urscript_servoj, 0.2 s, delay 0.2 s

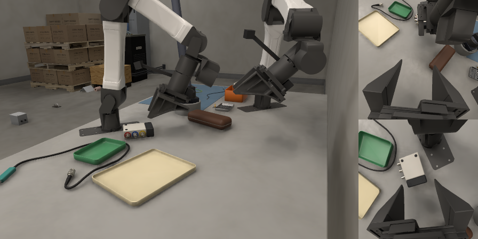R joints 63 7 119 79 97 -10, 150 -186 71, -9 -42 -90, -96 27 -3, 75. L joints 24 18 96 70 44 81, 298 24 153, -34 -64 -69, -86 51 -5, 75. Camera 937 -391 319, -88 34 -32, 36 93 -2
servoj([1.0940, 0.1151, 2.0824, 1.3784, 1.6863, -0.1749]) # right
rq_move(0) # right
servoj([0.4273, 0.3076, 1.6737, 1.2229, 0.7687, 1.4080]) # left
rq_move(0) # left

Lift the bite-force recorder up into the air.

servoj([1.1019, 0.1258, 2.0851, 1.3984, 1.7037, -0.1825]) # right
servoj([0.4271, 0.3091, 1.6738, 1.2229, 0.7674, 1.4615]) # left
